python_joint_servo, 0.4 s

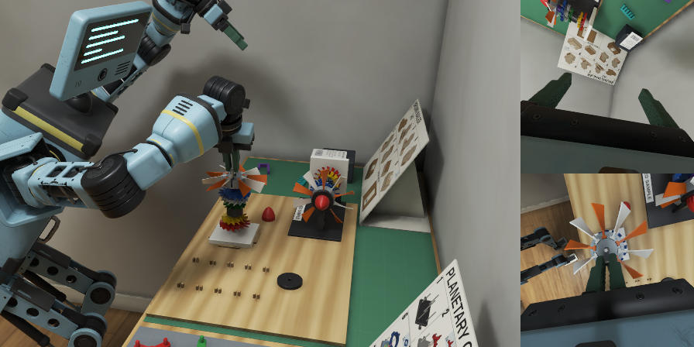R joints 143 49 -78 88 -68 97 -27, 561 -247 1016, 10 33 -94, 95 -30 -1, 8. L joints 166 6 -72 57 -104 102 -131, 603 48 1267, 71 0 -71, 0 100 0, 110. Torso joints 261. Base. Camera 493 -1432 1503, 11 91 -39, 99 -11 2
right.servo_j([2.500, 0.847, -1.365, 1.528, -1.194, 1.696, -0.464])
right.gripper.move(0.008)
left.servo_j([2.896, 0.097, -1.260, 0.987, -1.814, 1.774, -2.289])
left.gripper.move(0.110)
torso.move(0.261)
base.move(0.000, 0.000, 0.000)

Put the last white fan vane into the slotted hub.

right.servo_j([2.483, 0.855, -1.367, 1.536, -1.195, 1.684, -0.458])
right.gripper.move(0.000)
